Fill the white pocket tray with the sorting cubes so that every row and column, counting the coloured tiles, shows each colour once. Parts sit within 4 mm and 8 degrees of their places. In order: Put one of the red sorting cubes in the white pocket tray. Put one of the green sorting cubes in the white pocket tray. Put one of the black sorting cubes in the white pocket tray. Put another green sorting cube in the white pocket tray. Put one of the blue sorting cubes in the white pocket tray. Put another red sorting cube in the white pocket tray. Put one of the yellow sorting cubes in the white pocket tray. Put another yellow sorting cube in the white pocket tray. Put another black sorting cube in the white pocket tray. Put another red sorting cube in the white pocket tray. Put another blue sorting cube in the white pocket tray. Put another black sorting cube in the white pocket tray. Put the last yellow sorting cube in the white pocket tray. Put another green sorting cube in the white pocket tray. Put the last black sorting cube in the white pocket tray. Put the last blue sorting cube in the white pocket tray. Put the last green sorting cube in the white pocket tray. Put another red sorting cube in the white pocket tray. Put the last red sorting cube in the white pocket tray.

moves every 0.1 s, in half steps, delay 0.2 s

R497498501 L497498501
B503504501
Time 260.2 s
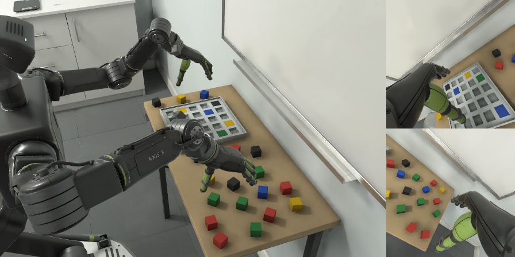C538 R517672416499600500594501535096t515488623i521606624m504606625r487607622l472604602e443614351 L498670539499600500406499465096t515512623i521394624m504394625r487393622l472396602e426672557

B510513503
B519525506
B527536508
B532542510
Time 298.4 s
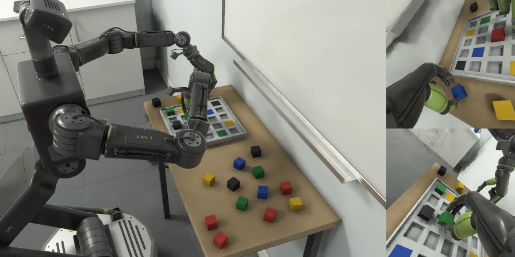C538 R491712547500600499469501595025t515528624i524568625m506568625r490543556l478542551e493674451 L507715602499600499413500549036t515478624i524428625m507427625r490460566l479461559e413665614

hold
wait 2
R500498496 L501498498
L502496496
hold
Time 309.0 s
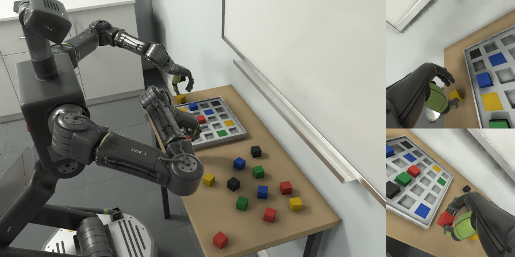C538 R488708510500600499595501530025t515527624i524566625m506566625r490542556l478541551e493672435 L484712592500600499419500441036t515479624i523428625m506427625r490460566l479461559e400657621

R481510574e504480580 L490508509502492501500
R486514555502498501500e498488558 L494506504502494501500
R492516536e496502537 L497506501500496500500
R495512517e497508518
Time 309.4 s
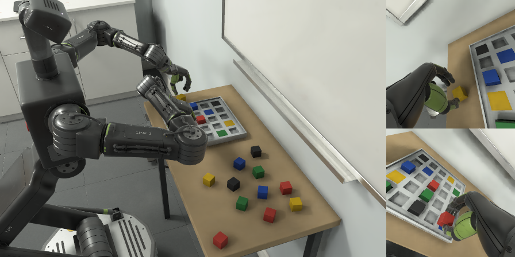C538 R483710528500600499595501530025t515527624i524566625m506566625r490542556l478541551e494667453 L482714595500600500423500436036t515479624i523428625m506427625r490460566l479461559e399658621

Re500500506
hold
hold
hold
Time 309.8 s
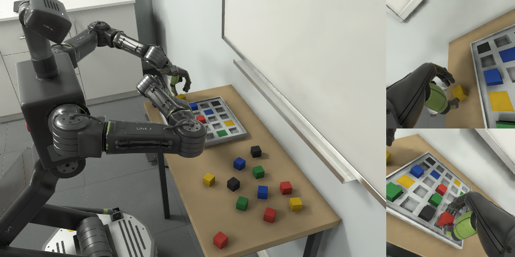C538 R483712532499600499595501531025t515527624i524566625m506566625r490542556l478541551e494668455 L482715595500600499424500435036t515479624i523428625m506427625r490460566l479461559e399659621

hold
R500498496 L500498496
hold
R500498496
hold
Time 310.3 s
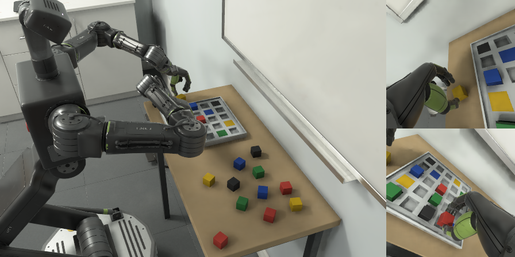C538 R483712531499600500595501531025t515527624i524566625m506566625r490542556l478541551e494668455 L482715595500600499424500435036t515479624i523428625m506427625r490460566l479461559e399659621

hold
L499496497
R499508497 L499500497t500503500i500498500m500498500
R500522496503502499500 L498508495
R502530494 L498518495501500503500i500498500
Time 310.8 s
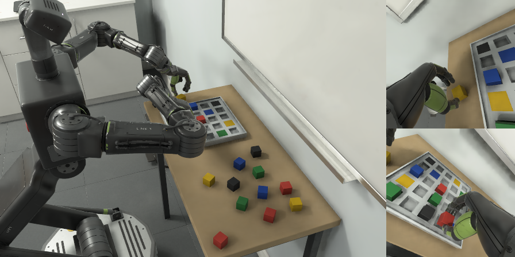C538 R483713531499600500595501531025t515527624i524566625m506566625r490542556l478541551e494668455 L482715595500600499424500435037t515479624i523427625m506427625r490460566l479461559e399659621

R502528496 L500526496
R499520497 L501524498500500500500
hold
hold
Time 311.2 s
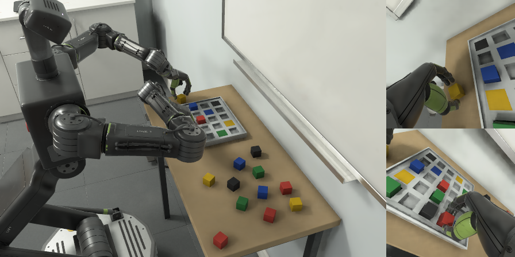C538 R483719531500600500595500530025t515527624i524566625m506566625r490542556l478541551e493672453 L482721594499600500424499435041t515481624i524425625m506425625r490460566l479461559e400661621

hold
hold
R501500498t501511498i499494499m500495499 L499500497t500488500i500511500m500511500
Rt500501500i500499500m500499500 Lt500495500i500503500m500503500
Rt500498500i500502500m500502500 Li500504500m500504500
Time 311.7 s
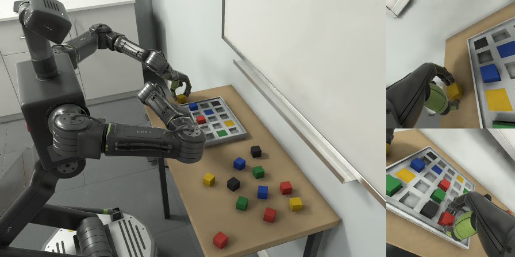C538 R483719531500600501595500530025t515527624i524566625m506566625r490542556l478541551e493672453 L482721594499600499424499435041t515481624i524426625m506426625r490460566l479461559e400661621

R499496497t500496500i500504500m500504500 Lt500499500i500502499m500502499
R502480494t500495500i500506500m500506500r500499502l500499502 Lt501491498i499507498m500507498r500500499l500500499
R509460489r501497503l500499504 Lt501483496i499510498m499510497r500500497l501500497
R527458470t500498500r500499506l500499503 Lt502479494i499511498m499510497
